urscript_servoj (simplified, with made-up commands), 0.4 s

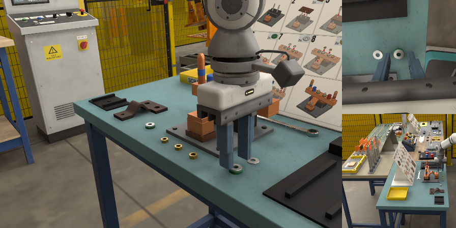R joints 46 50 74 0 56 -147, 521 -474 879, 0 -1 -100, -98 -19 0, 31. Torso joints 480. Base. Camera 253 -817 1120, 40 84 -36, 89 -45 -6
servoj([0.7979, 0.8758, 1.2865, -0.0057, 0.9714, -2.5599])
rq_move(184)
set_torso([0.480])
set_base([0.000, 0.000, 0.0000])

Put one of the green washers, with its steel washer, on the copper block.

servoj([0.7970, 0.8866, 1.2885, -0.0057, 0.9581, -2.5589])
set_base([0.000, 0.000, 0.0001])
